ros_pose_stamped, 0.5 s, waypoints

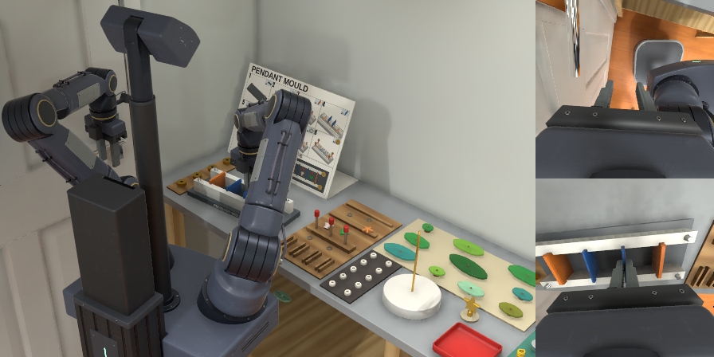R 460 77 63, 0 0 -100, -9 -100 0, 4. L 184 342 213, 0 0 -100, -9 -100 0, 41. Camera -1077 -991 1236, 71 47 -52, 55 -84 0
right_pose: {position: {x: 0.4602, y: 0.0772, z: 0.0626}, orientation: {x: 0.999, y: -0.045, z: -0.001, w: 0.001}}
right_gripper: {position: 0.0039}
left_pose: {position: {x: 0.1838, y: 0.3417, z: 0.2135}, orientation: {x: 0.999, y: -0.045, z: 0.000, w: 0.002}}
left_gripper: {position: 0.0405}

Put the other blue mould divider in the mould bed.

right_pose: {position: {x: 0.4605, y: 0.0774, z: 0.0540}, orientation: {x: 0.999, y: -0.045, z: -0.001, w: 0.002}}
right_gripper: {position: 0.0000}
left_pose: {position: {x: 0.1836, y: 0.3415, z: 0.2135}, orientation: {x: 0.999, y: -0.045, z: 0.000, w: 0.002}}
